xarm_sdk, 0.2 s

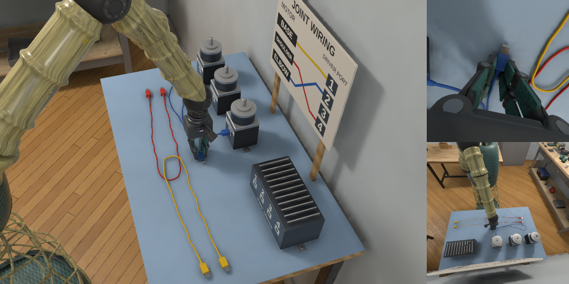R 713 -260 23, 0 0 -100, -93 37 0, 17. Camera 103 -985 1113, 46 49 -74, 74 -67 1
arm.set_servo_cartesian([713.0, -260.1, 22.5, -179.8, -0.2, -112.0])
arm.set_gripper_position(127)

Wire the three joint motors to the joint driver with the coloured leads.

arm.set_servo_cartesian([711.4, -266.9, 39.2, -179.8, -0.2, -110.5])
arm.set_gripper_position(0)
